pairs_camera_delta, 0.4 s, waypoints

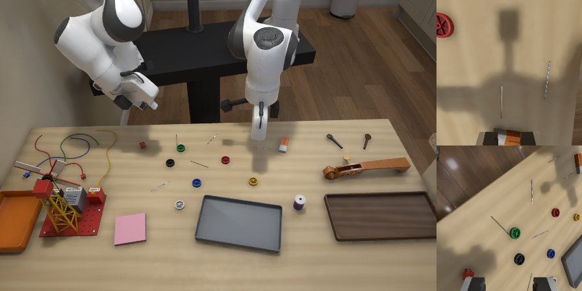R -203 -115 898, 59 56 59, 68 5 -73, 40. L 116 -61 922, 1 66 75, 10 -75 66, 19. Camera 738, -1 -66 -75

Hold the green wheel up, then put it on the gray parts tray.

R: position x=+13 y=+37 z=+4 rotation rx=+27.1 ry=+26.7 rz=+19.3 | L: position x=+1 y=+0 z=+0
